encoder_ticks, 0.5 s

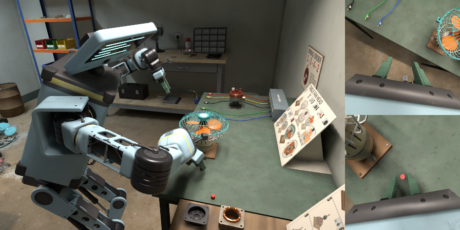R joints 113 46 -104 117 -126 55 53, 521 -144 828, 43 26 -87, 51 -86 0, 27. L joints 114 70 -61 135 -95 95 55, 432 286 1042, 42 -6 -91, -15 -99 0, 55. Torso joints 391. Base. Camera 328 -951 1467, 9 90 -43, 99 -12 -4
3330,2573,859,3380,612,2672,2646,27,3341,2840,1351,3583,972,3124,2670,55,391,0,0,2048

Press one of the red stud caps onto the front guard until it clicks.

3311,2570,858,3371,590,2666,2656,0,3341,2840,1351,3583,972,3124,2670,55,391,0,0,2048
